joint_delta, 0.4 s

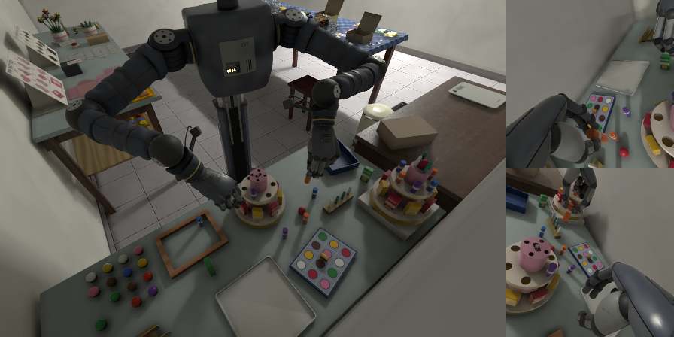R joints 68 57 -72 101 90 -55 -14, 542 -195 205, -3 4 -100, 59 81 2, 27, tips 15 26 124, 24 68 126, 7 68 125, -10 41 65, -21 39 58. L joints 67 38 -71 111 49 -71 55, 545 69 222, -2 -12 -99, -95 31 -2, 10, tips 16 -34 124, 24 -58 125, 6 -58 125, -10 -42 56, -22 -42 51. Torso joints 760. Base. Camera 936 -235 740, -66 21 -73, 35 94 -5

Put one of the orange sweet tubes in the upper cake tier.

R457573530480629463255501t500501500i500500500m500500500r500499500l500500501 L468411470568399413652490t500489497i499504498m500506497r500500500l501501500 B500500500
